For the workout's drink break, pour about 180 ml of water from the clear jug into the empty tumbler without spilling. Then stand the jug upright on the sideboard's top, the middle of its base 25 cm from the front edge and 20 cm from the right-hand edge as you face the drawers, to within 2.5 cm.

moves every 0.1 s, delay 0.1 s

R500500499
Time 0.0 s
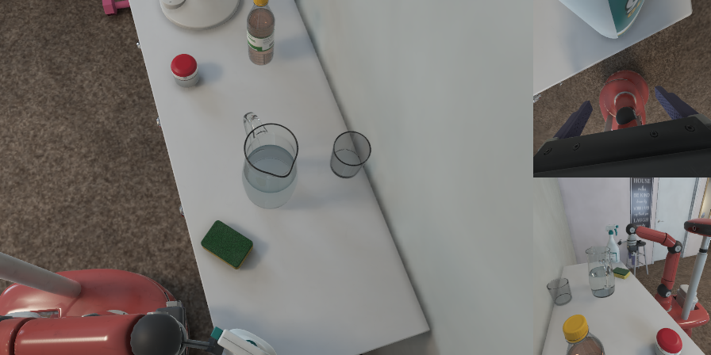C569 R460754257500600500509500400110e381731255

R500497499
R500491499e500492500
R499484500e499483500
R499477500e500478500
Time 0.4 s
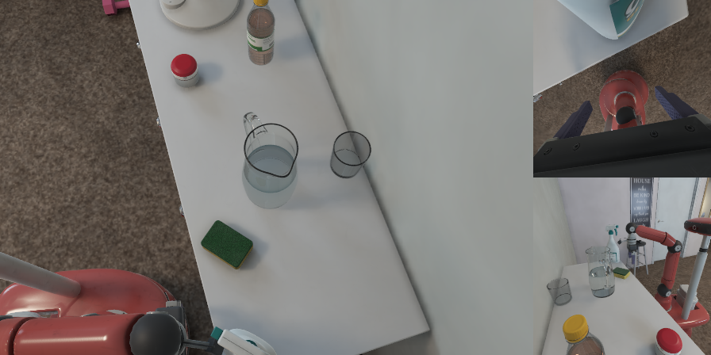C569 R460751257500600500509500400110e381728255

R500472499e502478501
R500474499e502478500
R500477499e501478500
R500480499e499479500
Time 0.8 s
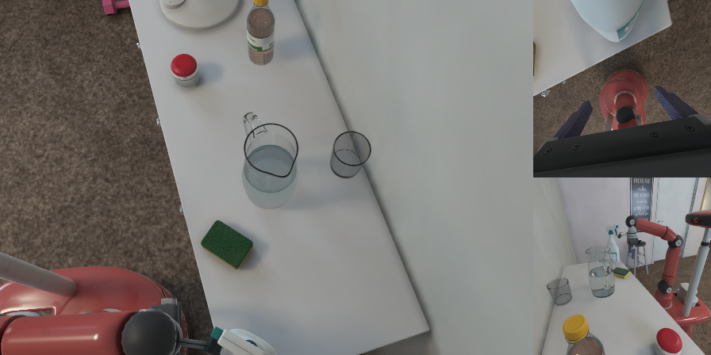C569 R460740257500600500509500400110e381718255

R500480499e500479500
R500479499e500479500
R500478499e500479500
R500482500e498479500
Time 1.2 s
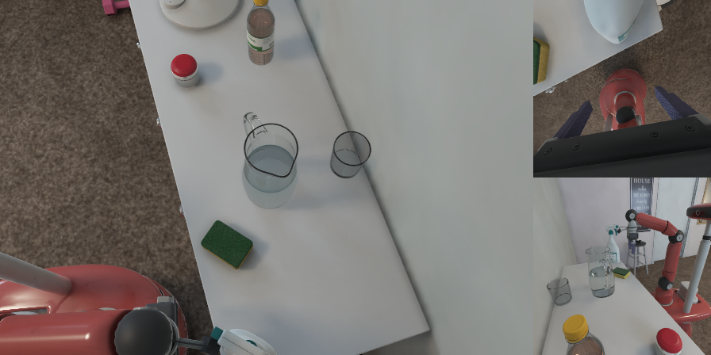C569 R460732257500600500509500400110e381712255

R499489500e496482499
R499496499
hold
hold
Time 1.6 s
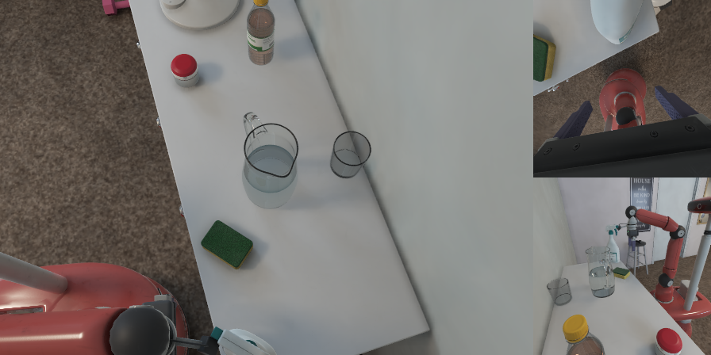C569 R460729257500600500509500400110e380705255

hold
hold
R501499506501499498460
R503499515501498495460
R505499529502497491460
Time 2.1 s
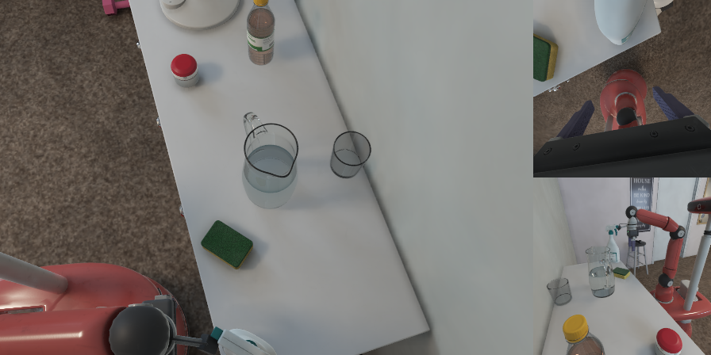C569 R461728260503600501510500401088e380705255

R508499541503496487460
R509498549503495485470
R510498552504495484500
R510498554504495483500
